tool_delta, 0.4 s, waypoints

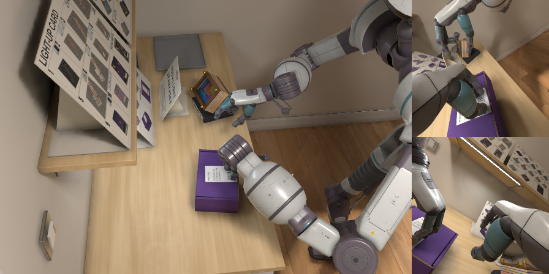R 87 1079 1171, -50 86 -3, -86 -50 -4, 38, tips 21 18 153, 21 98 155, 9 54 92. L 103 1170 997, 0 100 -1, 13 -1 -99, 25, tips 22 -35 153, 30 -81 154, 6 -81 154. Base. Camera 2063, 1 71 71, 100 -1 0

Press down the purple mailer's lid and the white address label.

R500500501500500500499t500500500i500500500m500500500 L467495504499500500486t499493500i500508500m500508500 B500500500
